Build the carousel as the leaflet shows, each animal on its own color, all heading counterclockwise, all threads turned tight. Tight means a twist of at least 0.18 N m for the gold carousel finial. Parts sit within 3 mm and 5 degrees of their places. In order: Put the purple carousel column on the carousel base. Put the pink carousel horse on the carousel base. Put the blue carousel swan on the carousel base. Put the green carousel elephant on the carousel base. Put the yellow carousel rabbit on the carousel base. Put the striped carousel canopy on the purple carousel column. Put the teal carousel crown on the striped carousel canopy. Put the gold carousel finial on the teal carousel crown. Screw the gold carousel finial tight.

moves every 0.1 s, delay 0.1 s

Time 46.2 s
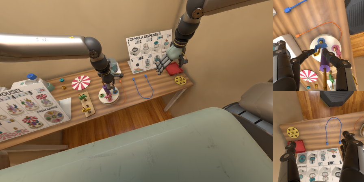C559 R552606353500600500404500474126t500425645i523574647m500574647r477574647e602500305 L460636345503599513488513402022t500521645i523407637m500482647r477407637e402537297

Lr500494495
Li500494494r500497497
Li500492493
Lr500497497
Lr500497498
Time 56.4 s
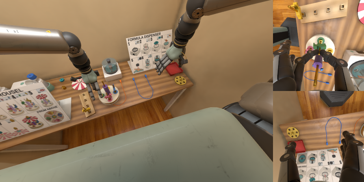C559 R552606353500600500404500474126t500425645i523574647m500574647r477574647e602500305 L435633336501600491468509594000t500513644i523419644m500495646r477422645e395525289

L499504498e495511501
L499505498e496510501
L499505499501500499500
L499505498
hold
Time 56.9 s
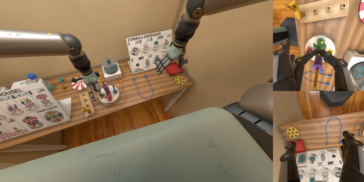C559 R552606353500600500404500474126t500425645i523574647m500574647r477574647e602500305 L434636336502600491468509594000t500513644i523419644m500495646r477422645e393529289

hold
L500499499
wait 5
Lt500496499m500508497
Lt500499500m500501500
Lt500501500m500499500
L500500499
Lt500501499m500499499
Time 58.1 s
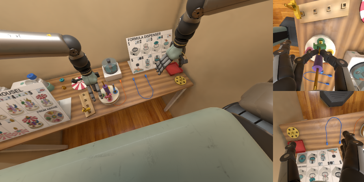C559 R552606353500600500404500474126t500425645i523574647m500574647r477574647e602500305 L434636336502600491468509594003t500514645i523419644m500493647r477422645e393529289

Lt500502500
Lt500506500i500499499m500495500r500498499
Lt500510500i500489493m500488500r500488494
Lt500508500i500486492m500489500r500486492
Lt500505500i500487492r500486492
Lt500501500i500488491r500487491
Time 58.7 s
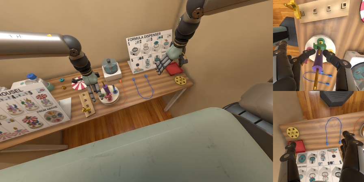C559 R552606353500600500404500474126t500425645i523574647m500574647r477574647e602500305 L434636336502600491468509594021t500522644i523408638m500483646r477412640e393529289

Lt500499500i500495495r500489492
Lr500491493
hold
hold
hold
Lr500499499
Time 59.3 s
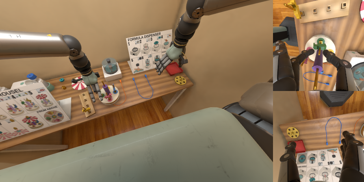C559 R552606353500600500404500474126t500425645i523574647m500574647r477574647e602500305 L434636336502600491468509594023t500522644i523405636m500481646r477398630e393529289

hold
L499499498
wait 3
L500487499t500501500m500498500
L499476497501503500500
L498475491501510500500
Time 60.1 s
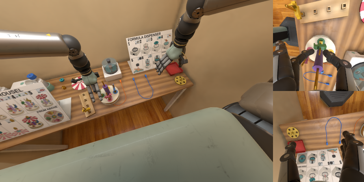C560 R552606353500600500404500474126t500425645i523574647m500574647r477574647e602500305 L434634335502600491468509594023t500522644i523405636m500481646r477397629e393528288

L497481484501519500500
L496488475501531500500
L495495468500540499500
L494503464500545499500
L494510463500546500500e485504488
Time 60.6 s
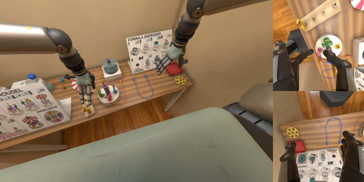C559 R552606353500600500404500474126t500425645i523574647m500574647r477574647e602500305 L432626324498600493520507598026t500522644i523405636m500479646r477397629e387519280

L494515463500547500500e487507491
L494517466499543500500e491506494
L496514474499534500500e490512496
L498510481499524500500e492515498
L498505490499512500500e496508499
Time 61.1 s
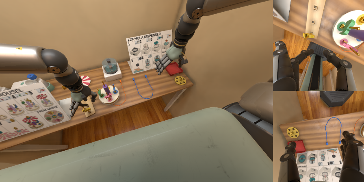C559 R552606353500600500404500474126t500425645i523574647m500574647r477574647e602500306 L430633308494600496580508560026t500522644i523405636m500479646r477397629e382523276

L499501496e499502500
Le501501501
hold
L498500499
L488502498
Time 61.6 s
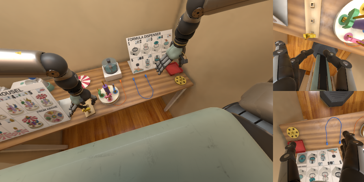C559 R552606353500600500404500474126t500425645i523574647m500574647r477574647e602500305 L429634306493600495586508551026t500522644i523405636m500479646r477397629e381525276

L477506498500500501500
L471510498
L473513498e484515487
L483515498e487519492
L493515499e494517500
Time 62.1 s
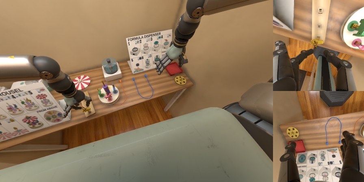C559 R552606353500600500404500474126t500425645i523574647m500574647r477574647e602500305 L418639306493600495586509551026t500522644i523405636m500479646r477397629e375529270

L499508500
L501502499
hold
hold
L499500499t500499500i500492493m500501500
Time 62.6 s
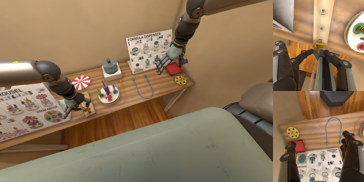C559 R552606353500600500404500474126t500425645i523574647m500574647r477574647e602500305 L416643305492600495586509551026t500522644i523405636m500479646r477397629e373533270

L499500500t500496500m500504500
hold
L500499499m500504500
Lt500496500m500504500
Lt500496500m500504500
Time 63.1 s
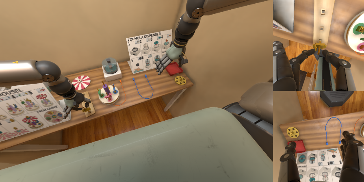C559 R552606353500600500404500474126t500425645i523574647m500574647r477574647e602500305 L416643306492600495586509551019t500519644i523401633m500482646r477397629e373533270

Lm500504500
Lt500496500m500504500
Lt500496500m500504500
Lm500504500
Lt500496500m500505500
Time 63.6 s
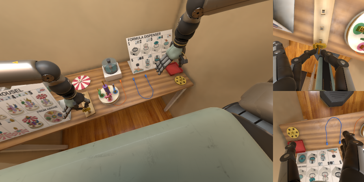C559 R552606353500600500404500474126t500425645i523574647m500574647r477574647e602500305 L416643306492600495586509551009t500514644i523401632m500488646r477397629e373533270

Lt500496500m500505500
Lm500505500
Lt500499500m500503499
Lt500496498i500498499m500508496r500503503
Lt500493496i500502502m500513493r500506505
L500498499t500492496i500505504m500513493
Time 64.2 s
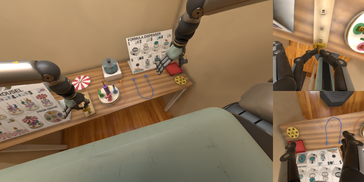C559 R552606353500600500404500474126t500425645i523574647m500574647r477574647e602500305 L416643306492600495586509551002t500512645i523400632m500492646r477398630e373533270

L500491499t500491496i500506505m500514494r500506505
L500484499i500507505m500513494r500506505
L500481499i500506504r500507505
L500483499i500505503
L500489500i500506504r500505503
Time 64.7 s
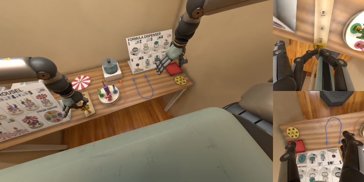C559 R552606353500600500404500474126t500425645i523574647m500574647r477574647e602500305 L416637306492600495586509551000t500511644i523409639m500493646r477408638e372530267

Li500506504r500506504
L500499499i500506503r500507504
Li500503501
L500498500
L500493507500501500500i500503502r500503501
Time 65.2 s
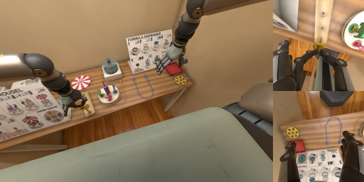C559 R552606353500600500404500474126t500425645i523574647m500574647r477574647e602500305 L416635306492600495586509551000t500511644i523417643m500493646r477416643e372529267

L500485516500502500500i500505502r500503501
L501476528501503500500
L503469536501504500500i500502501r500503501
L505465539500504500500i500502501e522479517
L508463541500504500500
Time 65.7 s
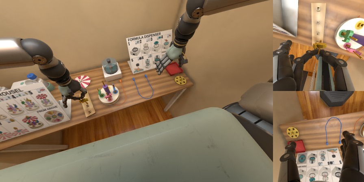C559 R552606353500600500404500474126t500425645i523574647m500574647r477574647e602500305 L416626317492600496588509547000t500511644i523421645m500493646r477420644e377525270

L513465540500505500500e531476521
L519471538500505500500e536476522
L527482538501506500500e540485527
L534496536501506500500
L533512529501505500500
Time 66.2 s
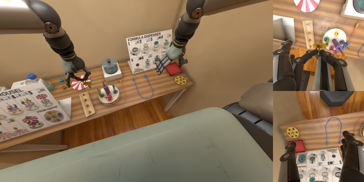C559 R552606353500600500404500474126t500425645i523574647m500574647r477574647e602500305 L427610341492600497592509538000t500511644i523422645m500493646r477422645e398513285

L529524522501504500500
L524532515
L519534510501502499500
L514529506
L509519504501501500500
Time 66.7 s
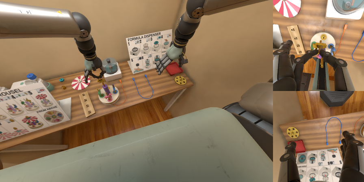C560 R552606353500600500404500474126t500425645i523574647m500574647r477574647e602500305 L440623351492600497594508533000t500511644i523422645m500493646r477422645e408521295

L504509501
hold
hold
hold
hold
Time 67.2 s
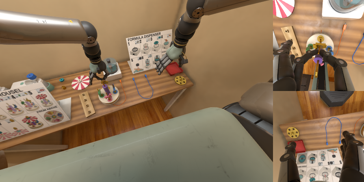C559 R552606353500600500404500474126t500425645i523574647m500574647r477574647e602500305 L443628352492600498594508532000t500511644i523422645m500493646r477422645e410525298

L499500499
L499503499
L498505499
L498505499
L499504499
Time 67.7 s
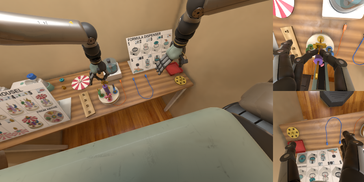C559 R552606353500600500404500474126t500425645i523574647m500574647r477574647e602500305 L443630352492600498594508532000t500511644i523422645m500493646r477422645e410526298

L499505499
L499504499
L499502499
L499501499
L500501498
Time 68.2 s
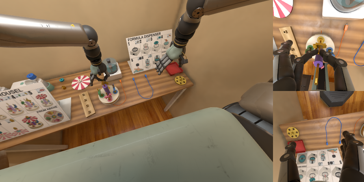C560 R552606353500600500404500474126t500425645i523574647m500574647r477574647e602500305 L443632352492600498594508532000t500511644i523422645m500493646r477422645e410527298

L500501498
L499501499
L499502499
L500503499499500500500
L500504500
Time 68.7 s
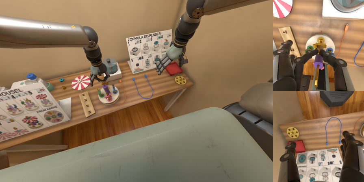C559 R552606353500600500404500474126t500425645i523574647m500574647r477574647e602500305 L443633352492600498594508532000t500511644i523422645m500493646r477422645e410528299

L500505500499501500500
L500505500499501500500
L500503499499500501500
hold
hold
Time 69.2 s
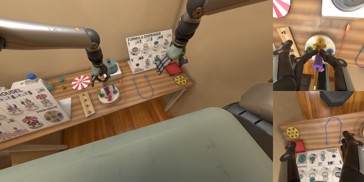C560 R552606353500600500404500474126t500425645i523574647m500574647r477574647e602500305 L443636353491599496595510531000t500511644i523422645m500493646r477422645e412530300

L499500499m500511495
Lt500496499m500505498
Lt500501500m500500501
Lm500499500
Lt500501500
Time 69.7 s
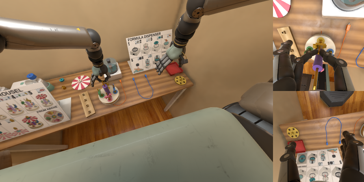C559 R552606353500600500404500474126t500425645i523574647m500574647r477574647e602500305 L443636353491599496595510531003t500511644i523422645m500491647r477422645e412530301

Lt500501500m500500499
Lt500502500m500498500
Lt500507500i500495498m500493500r500496498
Lt500510500i500486492m500490500r500486492
Lt500507500i500481489r500483491
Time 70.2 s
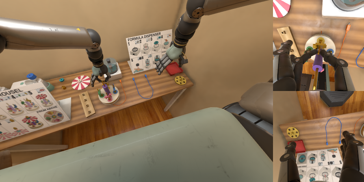C559 R552606353500600500404500474126t500425645i523574647m500574647r477574647e602500305 L443636353491599496595510531007t500514644i523422645m500489647r477422645e412530300

Li500483489m500495500r500486491
Li500488491r500489492
Li500494495r500494495
Lr500491492
hold
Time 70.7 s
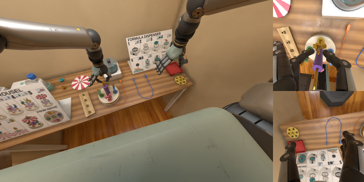C559 R552606353500600500404500474126t500425645i523574647m500574647r477574647e602500305 L443636353491599496595510531022t500521645i523402633m500481646r477404635e412530300

Li500496496
Lr500496496
Li500497497r500497497
Lt500501500i500496496m500499500
L499491498t500505500i500496496m500495500r500498498
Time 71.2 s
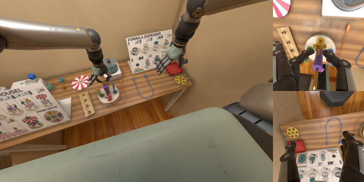C559 R552606353500600500404500474126t500425645i523574647m500574647r477574647e602500305 L443636353491599496595510531022t500521645i523401632m500481646r477400632e412530300

L499479498t500508500m500492500
L500474499t500510500m500490500
L500475499
L499482499r500497498
hold
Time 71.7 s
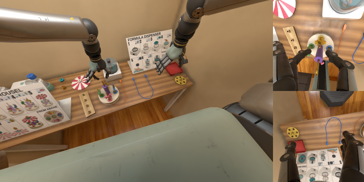C559 R552606353500600500404500474126t500425645i523574647m500574647r477574647e602500305 L443626353491600496595510531041t500530645i523401632m500471647r477401633e412524298

Lr500496496
hold
Lr500498498
L500499498 B504503500
B512510500
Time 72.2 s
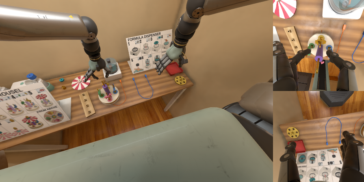C559 R552606353500600500404500474126t500425645i523574647m500574647r477574647e602500305 L443625353491599496595510531044t500532645i523401632m500470647r477398629e412523298

B523519500
B534527500
B542533500
B547537500
B548539500
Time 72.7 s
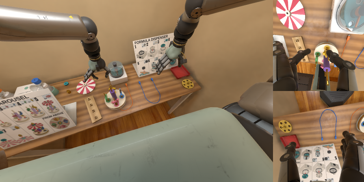C559 R551606354500600500404500474126t500425645i523574647m500574647r477574647e603500304 L442625353491599496595510531044t500532645i523401632m500470647r477397629e414524296

B545536500
B542533500
B536528500
B526521500
B516513500
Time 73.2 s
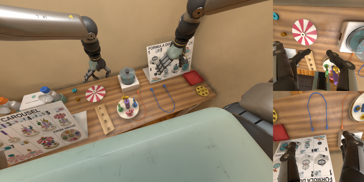C560 R552606353500600500404500474126t500425645i523574647m500574647r477574647e605500303 L443625352491600496595510531044t500532645i523401632m500470647r477397629e415523296

B507505500
hold
hold
hold
hold
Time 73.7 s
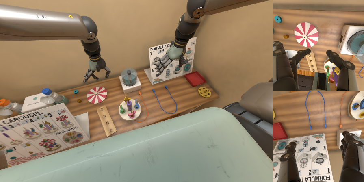C559 R552605353499600500404499474126t500425645i523574647m500574647r477574647e602500305 L443624353491599496595510531044t500532645i523401632m500470647r477397629e411523298

hold
hold
hold
hold
hold
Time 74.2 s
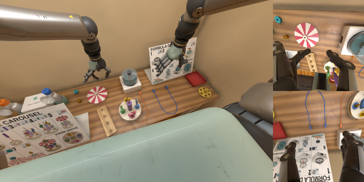C559 R552606353500600500404500474126t500425645i523574647m500574647r477574647e602500305 L443625353491599496595510531044t500532645i523401632m500470647r477397629e412523298

L492509494500506499500
L482519489500512497500
L472531483500519496500
L466538480501525495500e462523487
L464542477501527495500e456534484
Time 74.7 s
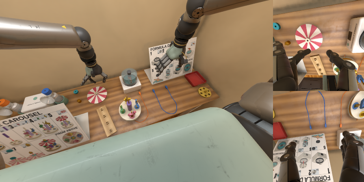C560 R552606353500600500404499474126t500425645i523574647m500574647r477574647e602500305 L434635348494600497599507510044t500532645i523401632m500470647r477397629e405526296

L465539479501525495500e460533482
L472531483501520496500e473521485
L482521488501514498500
L492510493501508499500
hold
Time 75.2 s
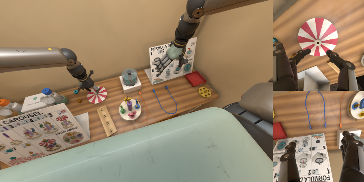C559 R552606353500600500404500474126t500425645i523574647m500574647r477574647e602500305 L420652340500600500596500472044t500532645i523401632m500470647r477397629e387539287

L500499499
hold
hold
hold
L500506503
L500513507
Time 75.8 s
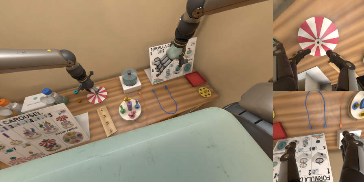C559 R552606353500600500404500474126t500425645i523574647m500574647r477574647e602500305 L420653341500600500596500472044t500532645i523401632m500470647r477397629e387540288

L501518508
L501519506
L500516502
L500512500
hold
